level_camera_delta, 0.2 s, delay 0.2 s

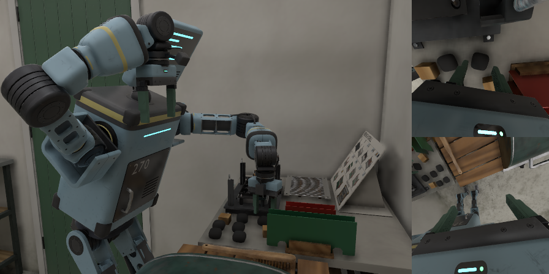R -118 90 823, 0 100 0, -41 0 -91, 110. L 203 480 1128, 0 100 0, 82 0 -57, 54. Base. Camera 532, 0 18 98, 100 2 0

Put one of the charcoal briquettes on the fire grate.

R500500500 L500526501500501500500 B500500500
